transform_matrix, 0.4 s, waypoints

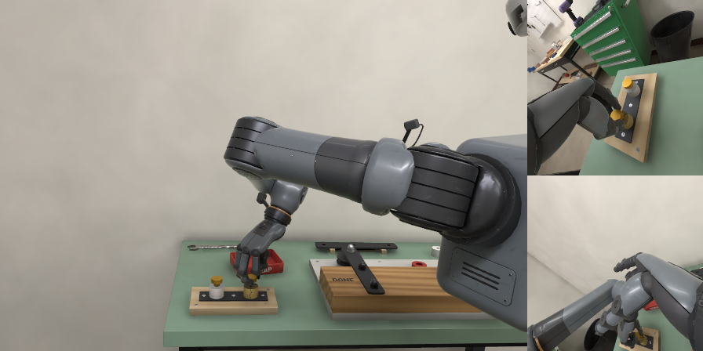R 483 66 357, 37 92 -16, 93 -37 0, 71, tips 17 -13 122, 29 105 124, 6 44 75, -13 40 67. L 557 202 73, 1 -1 -100, 27 -96 1, 16, tips 16 -32 123, 25 -65 124, 6 -64 124, -13 -40 65. Base. Camera -294 729 571, 82 -52 -25, -53 -85 5
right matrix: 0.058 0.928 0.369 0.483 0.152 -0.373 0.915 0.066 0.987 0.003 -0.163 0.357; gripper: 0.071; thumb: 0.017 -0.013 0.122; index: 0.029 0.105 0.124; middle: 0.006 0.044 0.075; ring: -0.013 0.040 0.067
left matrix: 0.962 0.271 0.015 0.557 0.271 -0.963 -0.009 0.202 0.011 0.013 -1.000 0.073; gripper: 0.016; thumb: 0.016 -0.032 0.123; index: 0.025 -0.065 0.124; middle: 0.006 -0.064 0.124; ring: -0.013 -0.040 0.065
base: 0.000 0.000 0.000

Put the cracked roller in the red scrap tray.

right matrix: 0.058 0.928 0.368 0.483 0.152 -0.373 0.915 0.066 0.987 0.003 -0.162 0.357; index: 0.029 0.105 0.123; middle: 0.006 0.043 0.075
left matrix: 0.415 0.910 0.016 0.556 0.910 -0.415 -0.011 0.204 -0.003 0.019 -1.000 0.073; gripper: 0.000; thumb: 0.025 -0.080 0.092; index: 0.022 -0.036 0.111; middle: 0.006 -0.038 0.109; ring: -0.013 -0.040 0.060
